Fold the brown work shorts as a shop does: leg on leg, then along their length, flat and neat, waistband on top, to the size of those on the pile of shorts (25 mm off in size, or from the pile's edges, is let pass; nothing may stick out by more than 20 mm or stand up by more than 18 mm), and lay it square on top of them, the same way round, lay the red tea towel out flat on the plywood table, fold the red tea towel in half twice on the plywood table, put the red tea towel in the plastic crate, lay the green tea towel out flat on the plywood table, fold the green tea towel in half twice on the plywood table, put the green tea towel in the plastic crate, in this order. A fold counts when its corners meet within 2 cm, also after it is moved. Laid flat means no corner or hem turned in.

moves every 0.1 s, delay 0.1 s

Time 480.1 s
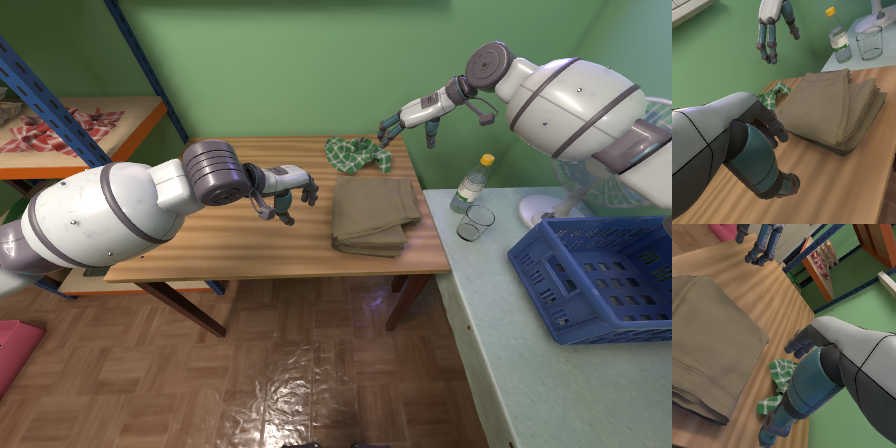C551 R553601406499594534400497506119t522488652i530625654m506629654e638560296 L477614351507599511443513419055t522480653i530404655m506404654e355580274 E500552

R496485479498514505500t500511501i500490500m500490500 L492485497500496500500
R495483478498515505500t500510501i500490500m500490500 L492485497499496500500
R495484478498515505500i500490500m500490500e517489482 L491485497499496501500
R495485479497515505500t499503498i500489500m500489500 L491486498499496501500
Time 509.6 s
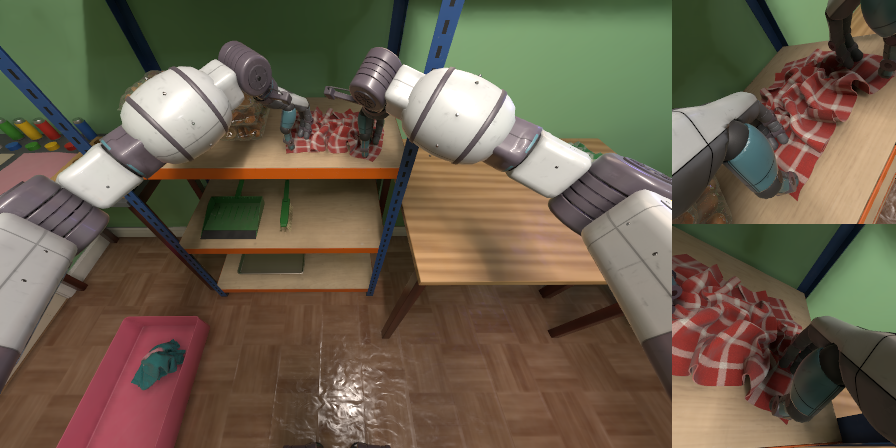C551 R525603407500600500533500594048t521524653i529592655m506592654e609568316 L472604414500600500451500413048t521476653i529408654m506408654e385574308 E500552

R501504501496500501500 L500505501497500501500
R500504501t501499500i501501500
Rt501500500i501501501 Lm499500501
Rt499500500 L500505500t499499500
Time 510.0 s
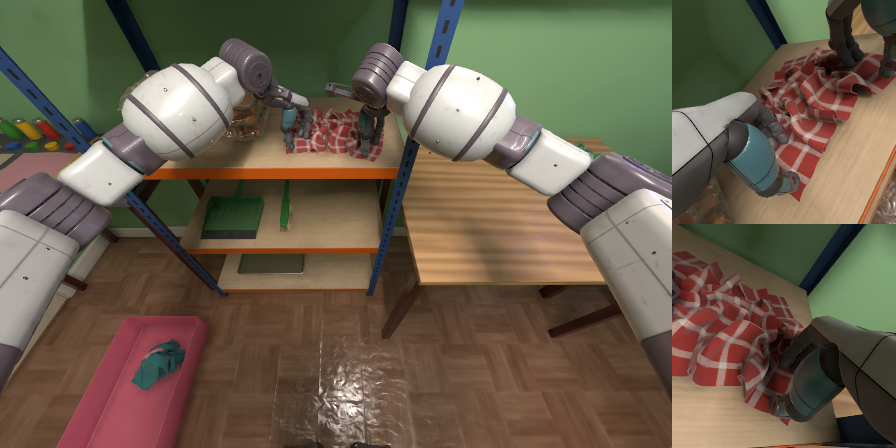C551 R525603407499600497533503594048t522523653i530592654m506592654e609567316 L472604414499600498451498413049t523477654i530408655m507408654e386573309 E500552

R500505501
hold
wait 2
R500505500500500500500 L500505501500500500500
Lm500499501
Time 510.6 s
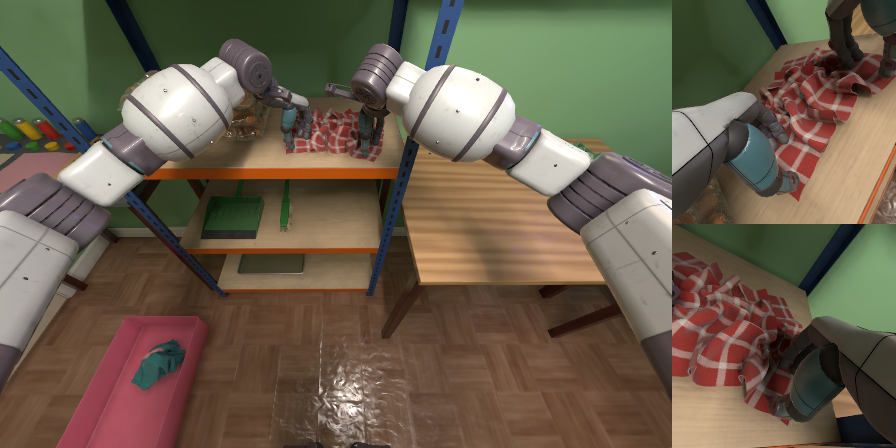C551 R525603407499600498533502594048t521523653i530591655m506592655e609568316 L472604414499600499451498413048t522476654i530408655m506408655e385573309 E500552

R500506500500500499500i501502500 L500505500500500500500i500499500
Lt500500499
Rm500501500 Lm500498500
Ri500502501 L500506501
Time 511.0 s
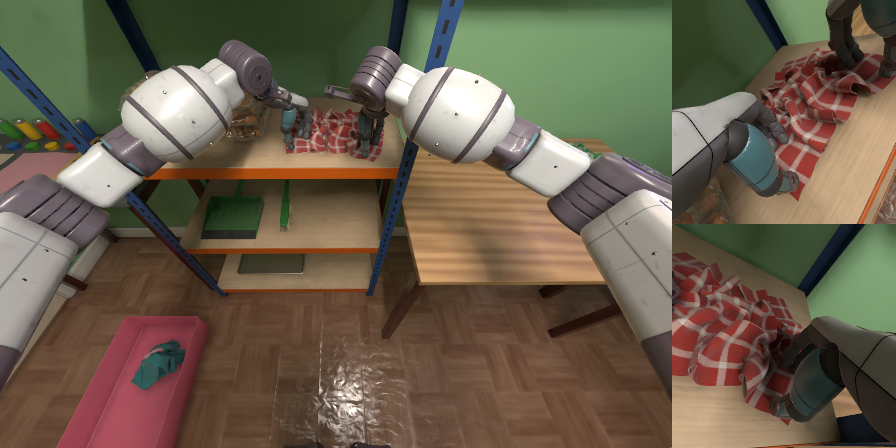C551 R525604407500600499534501594048t521523653i530592654m506592655e609568316 L472604414499600500451500413048t522476654i530408655m506408655e385574308 E500552

Lt499500500
Rt500501500
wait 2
R500506501499500500500t501500500
R500506501500500500500i500502500
hold
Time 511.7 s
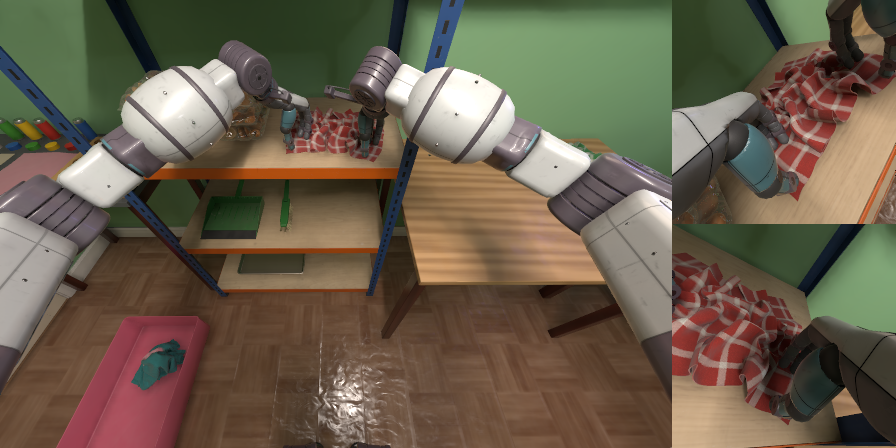C551 R525603407500600500534500594048t521524653i530592655m506593654e609568316 L472604414500600500451500413048t521476653i530408655m506408654e385574308 E500552

hold
hold
Rm500499500
Lt500500501
Ri500501500 Lm500499501
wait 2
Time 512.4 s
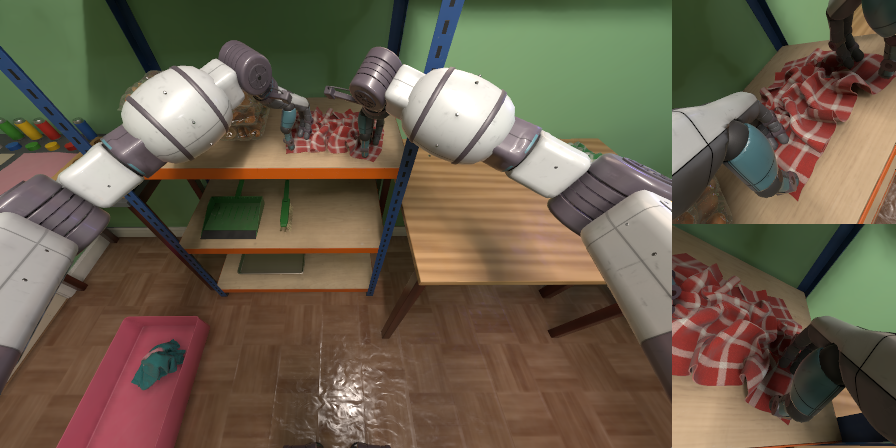C551 R525604407500600500534500594048t521524653i530593655m506592654e609568316 L472604414499600500451499413048t521476654i530408655m506408655e385574308 E500552

Ri499500500
Rt500502500i500498500m500497500 Lt500496500i500503500m500503500
R501505502t500505500i500495500m500495500 Lt500494499i500505500m500505500
Rm500495500 L501506502t500493499i500505500m500505500
R501506503i500495500m500495500 L501506503i500506500m500505500
R501506503t500504500i500495500m500495500 L501505503t500496500i500506500m500505500
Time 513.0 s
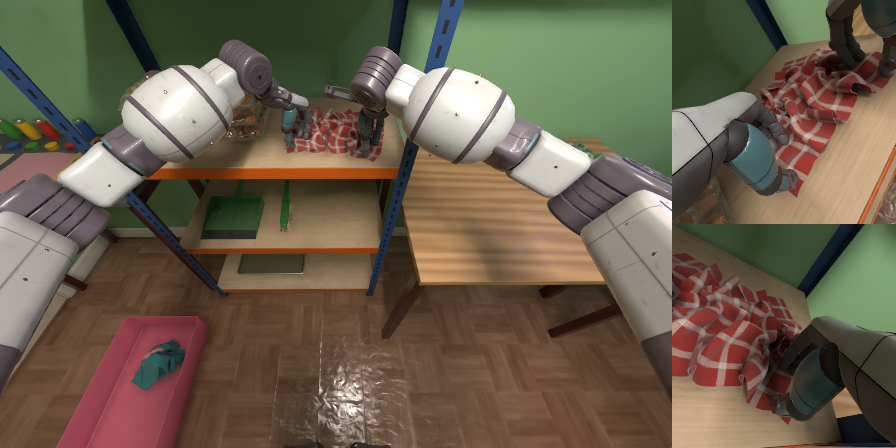C551 R525604407500600500534500594041t521527653i530589655m506588654e609568316 L472604414499600500451499413040t521471653i530411655m506412654e385573308 E500552

R501506504i500495500m500495500 L501506503i500506500m500505500
R501505504t501504500i500495500m500495500 L501506503t500497500i500506500m500505500
R501505504t501505500i500495500m500495500 L501506503t500496500i500507500m500505500
R501506504t501505500i500495500m500495500 L501506503t500496500i500507499m500505500
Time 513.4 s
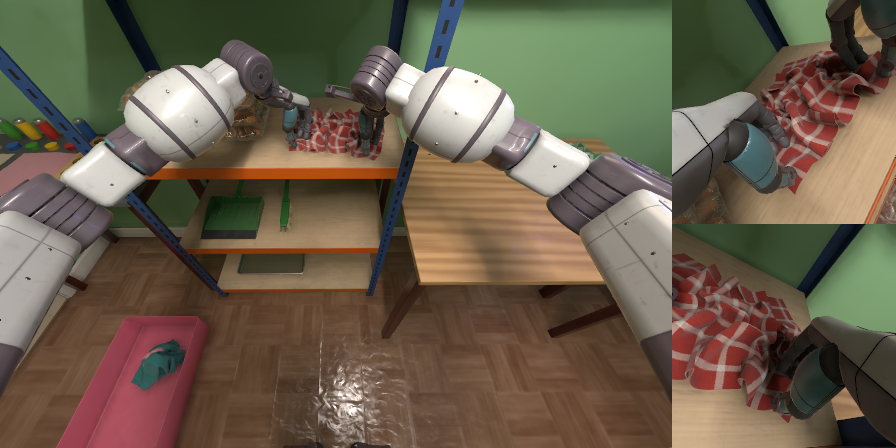C551 R525604408500600500534500594033t521529653i530583655m506582654e609568316 L473604415500600500451500413031t521468653i530416655m506418654e386574309 E500552

R501506503t500505500i500495500m500495500 L501506503t500496500i500508499m500505500
R502505503t500505500i500495500m500495500 L501506503t500496500i500508499m500505500
R502505504t500506500i500495500m500495500 L502506503t500496500m500505500
R502506505t500506500i500495500m500495500 L502506503t500495500i500505500m500505500
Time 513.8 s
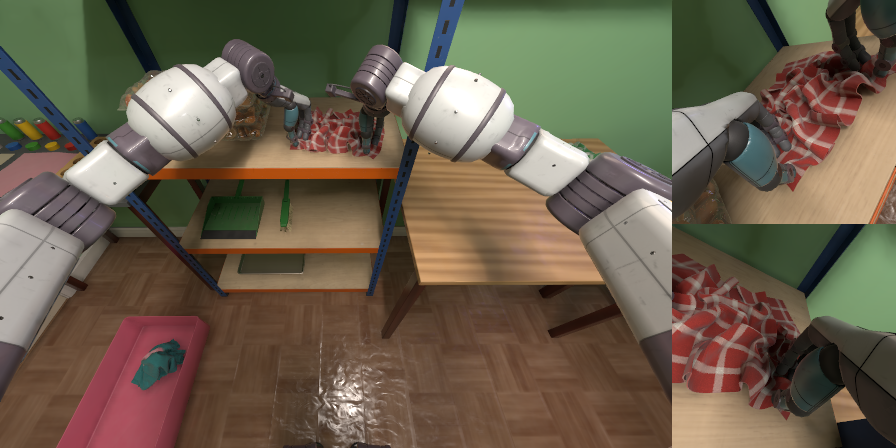C551 R526603409500600500534501594022t521533653i530577655m506575654e609568316 L473604416500600499451499413019t521464653i530424654m506425655e387573310 E500552

R501506504t501506500i500495500m500495500 L502506504t500495500i500504500m500505500
R501506504t501507500i500495500m500495500 L501505504t501494500i500504500m500505500
R502505505t501507500i500495500m500495500 L501506504t501494500i500505500m500505500
R502506505t501508499i500495500m500495500 L501506504t501494500i500505500m500505500
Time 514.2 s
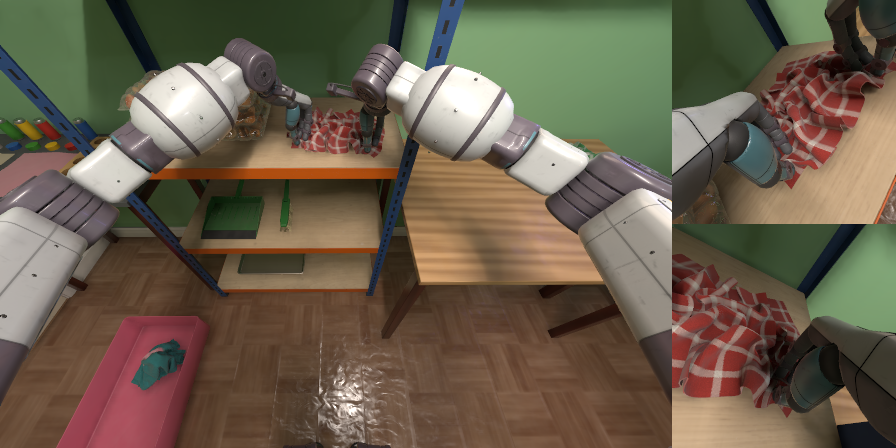C551 R526603410499600499534501594011t521538654i530571655m506569655e608568316 L474604417499600499451499413009t521460654i530429654m506431655e388573311 E500552

Rt500508499i500494500m500495500 L502506504t500493500i500505500m500505500
R501506503t500508500i500494500m500494500 Lt500493500i500505500m500506500
Rt500503499i500493499 Lt500492499i500505499
Rt501516495i500490496m500494497 Lt501492498m500503499
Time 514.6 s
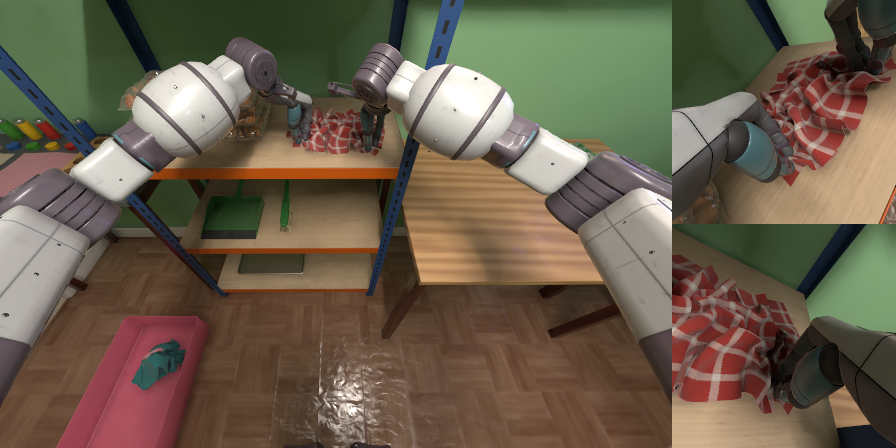C551 R526603411499600500534501594003t521542655i530566656m506564656e608567317 L474604418499600499451499413000t521456655i530434655m506436655e389573311 E500552

Rt503531489i499482492m501489494 Lt502476492i499514495m501508496
R500506501t505543482i498475488m502486492 Lt504464485i499522490m501512493
Rt507540483 Lt505458481i499526488m501514492
hold
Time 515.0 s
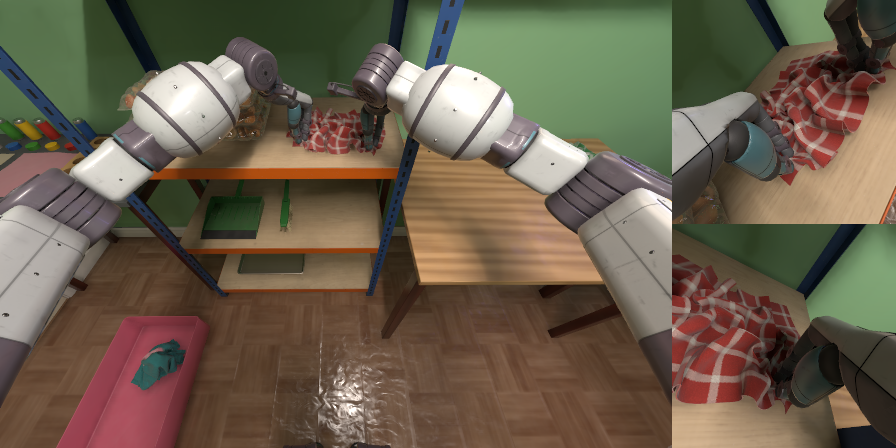C551 R526603411500600500534500594000t520545654i530562654m508562655e608568317 L474604418499600499451499413000t520455655i529436655m505438655e389573311 E500552

hold
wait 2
R500502500 L500501500
R501498499 L500497499
R501494498 L500493498
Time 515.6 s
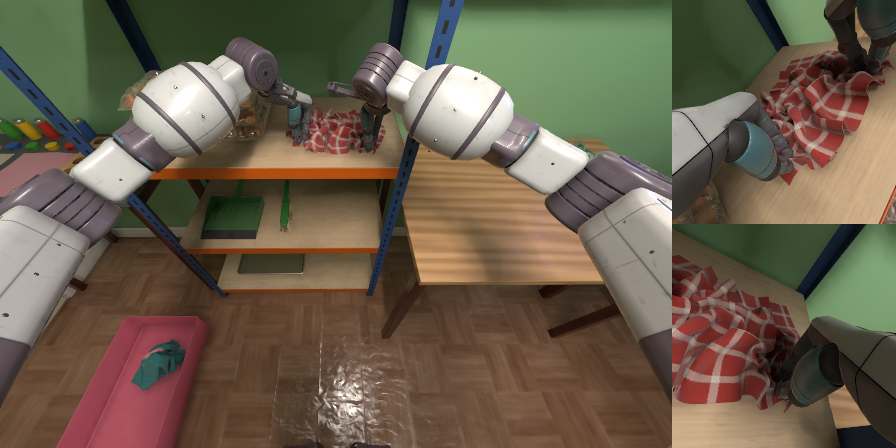C551 R526603411500600500534500594000t521545654i531561654m511563655e608567316 L474604418499600499451499413000t520454654i529436655m503439654e389573311 E500552

R500490497 L500490497
R500488496 L500489496
R500489496 L500489496
R500490497 L500490497
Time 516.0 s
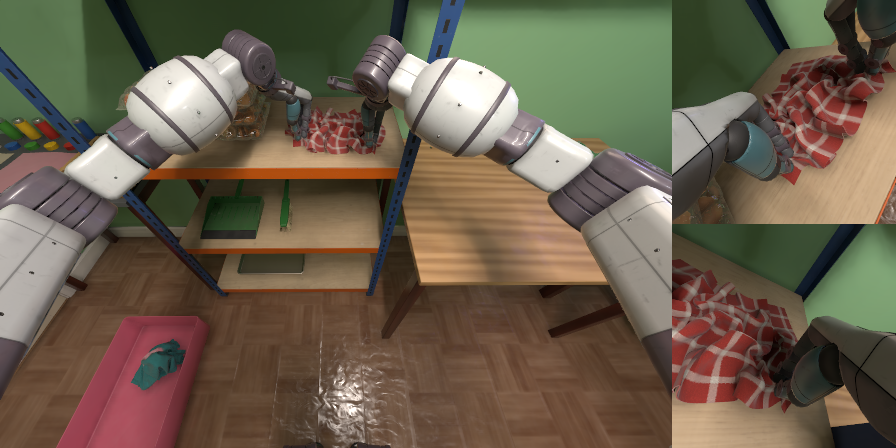C551 R526600409500600500534500594000t521545654i531561655m511563655e609566316 L474600416499600499451499413000t520454654i529436655m503440654e388572310 E500552

R500491498 L500490498
R500494499 L500494499
R500498499
hold
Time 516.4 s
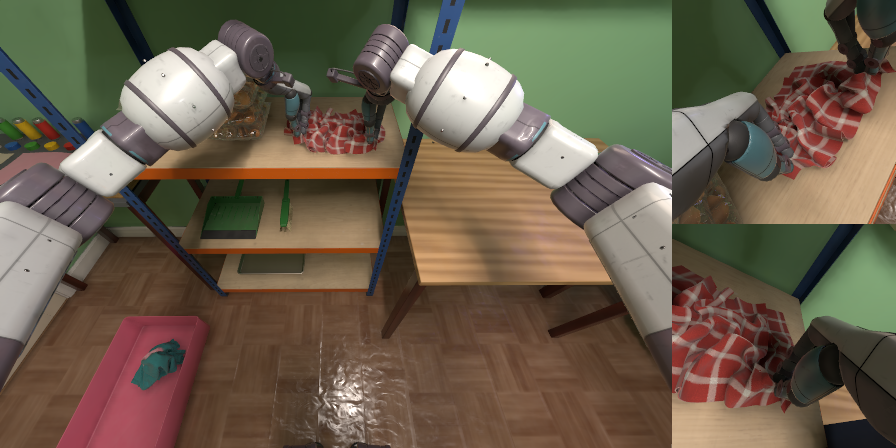C551 R527596408500600500534500594000t521545654i531561655m511563655e609565316 L474596415499600499451499413000t520454654i529436655m503440654e388570310 E500552

hold
hold
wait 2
R497498493501499500500 L499498493501499500500
R494496486 L497495486
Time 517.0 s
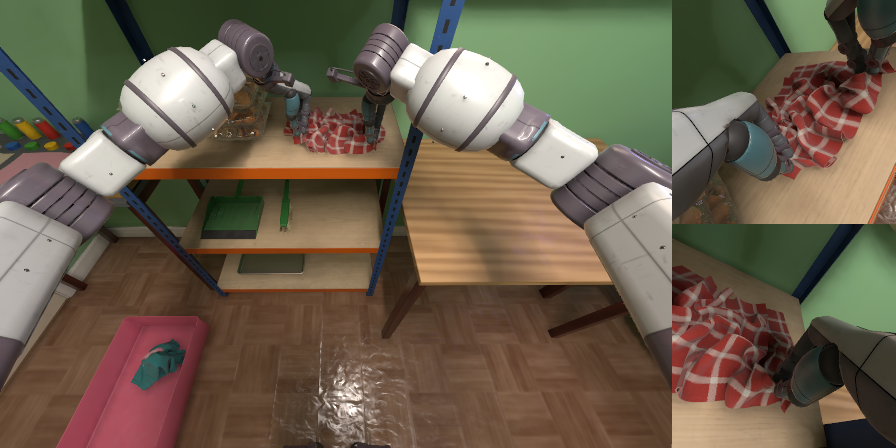C551 R526596408500600500534500594000t521545654i531561655m511563655e609565316 L474596415499600499451499413000t520454654i529436655m503440654e388570310 E500552

R491492477502498500500e507498497 L495492478502499500500
R489490472502497499500e508497497 L494489473503499499500
R489489470502496499500e508498496 L493489470503498499500
R490489471502496500500e507499496 L493489470502498500500
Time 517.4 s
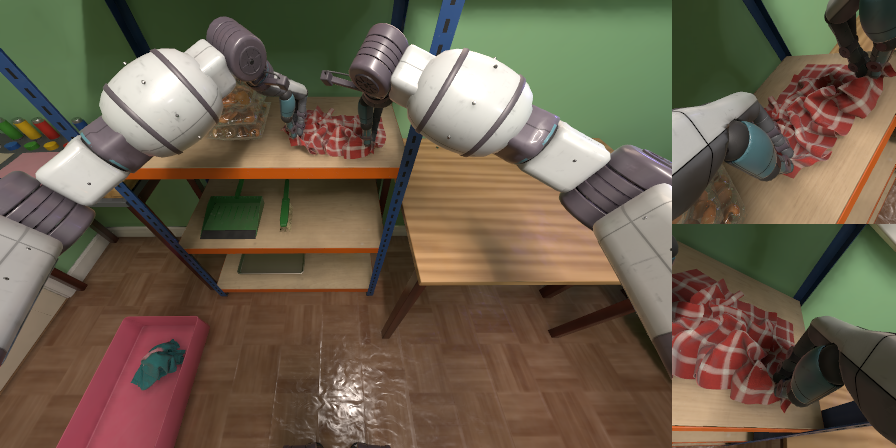C551 R523592399500600503530497595000t521545654i531561655m511563655e612564315 L472592406500600503452503412000t520454654i529436655m503440654e381571306 E500552

R492489472503496500500e509498495 L494489471502499500500
R495490472502496500500 L494490471502500500500
R497489473502496500500 L493489470503500500500
R498489473503496499500 L492489469503500500500e478495482
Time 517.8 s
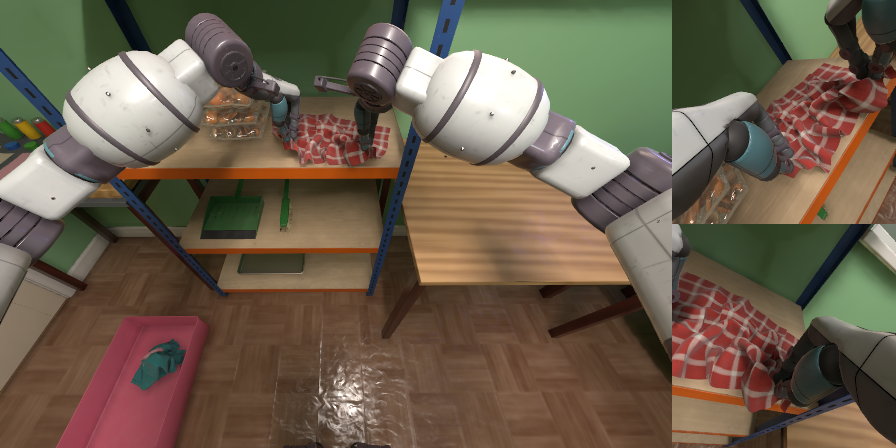C551 R520588387500600507525493597000t521545654i531561655m511563655e615564313 L469588394500600507454506412000t520454654i529436655m503440654e373571299 E500552

R499490472503495499500 L492490468503500500500
R501489472503495499500 L492489468503500500500
R503489473503495499500e515495491 L492489468503500500500
R503490474503495499500e515495491 L492489469503500500500
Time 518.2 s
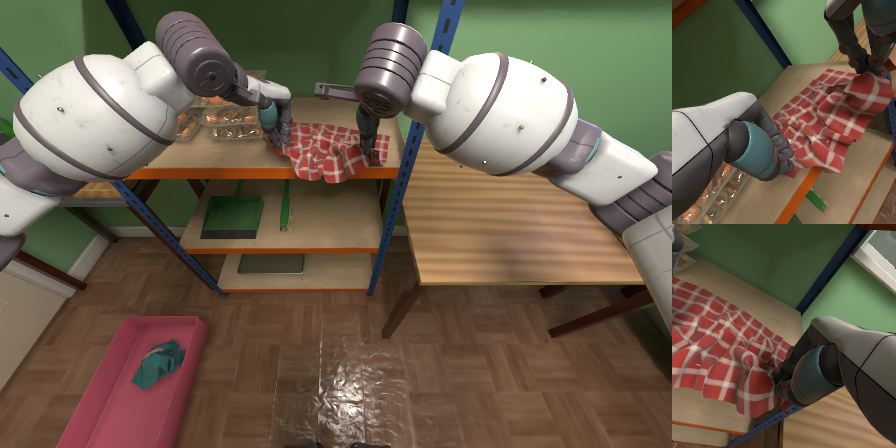C551 R520583376501599512518488598000t521545654i531561655m511563655e620563310 L466583382500599513454511412000t520454654i529436655m503440654e364569292 E500552

R504489475503495500500e514494491 L491489470503500500500
R504488475503495500500 L491489470503500500500
R505486476503495499500 L492487472503500500500
R505486477503495499500 L493486473503500500500
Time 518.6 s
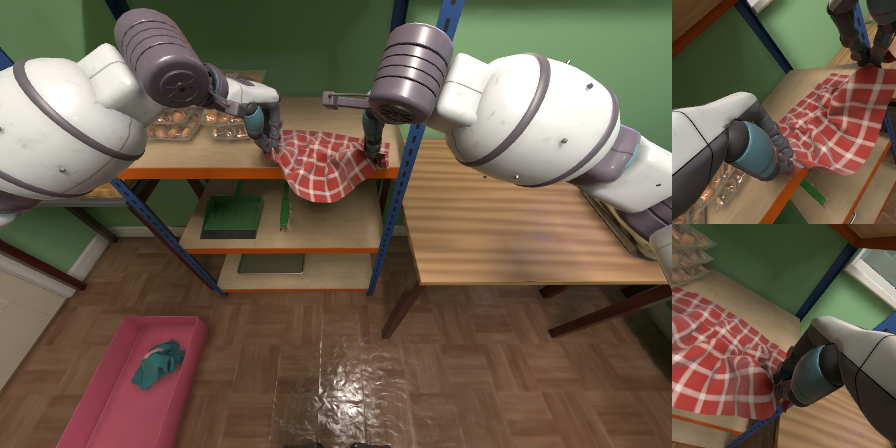C551 R521578366500598518511482598000t521545654i531561655m511563655e626561306 L463578369500598518454516412000t520454654i529436655m503440654e357567283 E500552

R505485479503495499500 L493485475503500500500
R504484480504495499500 L493484476504500500500
R503481481505495499500 L493481477504500500500e486487484
R504479481505496498500 L492479478505500500500
